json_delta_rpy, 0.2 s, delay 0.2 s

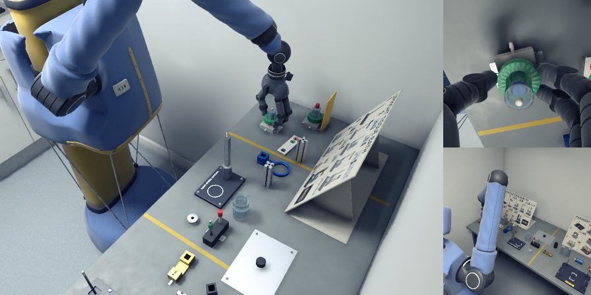R 656 162 51, -1 0 -100, 89 -45 -1, 48, tips 0 -36 177, 15 35 178, -15 35 179. Base. Camera 956 -851 899, -32 64 -70, 90 44 -1

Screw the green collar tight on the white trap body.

{"arm": {"position": {"x": 1.1, "y": 0.3, "z": -0.3}, "rotation": {"roll": -0.5, "pitch": 0.0, "yaw": -22.1}, "grip": 0.20, "thumb": {"thumb_x": 0.0, "thumb_y": 6.9, "thumb_z": -2.0}, "index": {"index_x": 0.0, "index_y": -4.6, "index_z": -1.0}, "middle": {"middle_x": 0.0, "middle_y": -5.2, "middle_z": -1.2}}}
